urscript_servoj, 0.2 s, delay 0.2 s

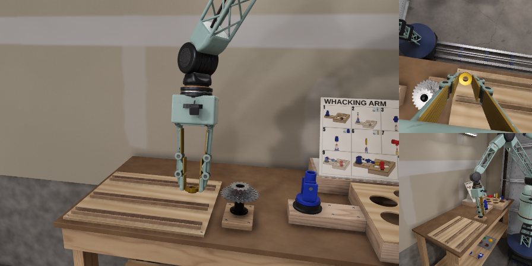R joints -61 43 100 15 45 49, 344 694 139, -22 -1 -98, -1 100 -1, 41. Torso joints 137. Base. Camera -468 508 519, 94 19 -27, 20 -98 1
servoj([-1.0646, 0.7553, 1.7412, 0.2661, 0.7767, 0.8484])
rq_move(196)
set_torso([0.137])
set_base([0.000, 0.000, 0.0000])

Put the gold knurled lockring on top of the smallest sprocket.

servoj([-1.0645, 0.7498, 1.7421, 0.2660, 0.7796, 0.8492])
rq_move(210)
set_torso([0.136])
set_base([0.000, 0.000, 0.0005])
